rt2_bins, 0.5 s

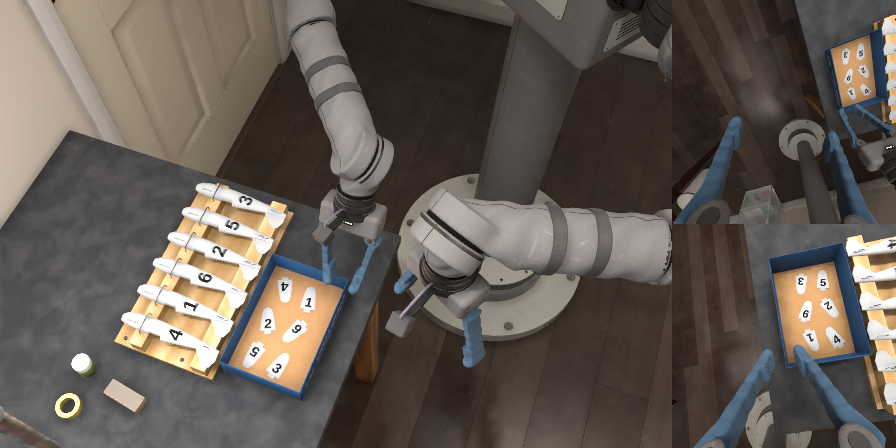R 585 164 91, 33 23 -92, 56 -83 0, 30. L 553 369 282, 0 0 -100, 10 -99 0, 124. Camera 837 631 1217, -23 -44 -87, -84 54 -5

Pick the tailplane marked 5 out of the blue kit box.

0 130 130 123 128 127 128 193 129 127 128 128 128 127 0
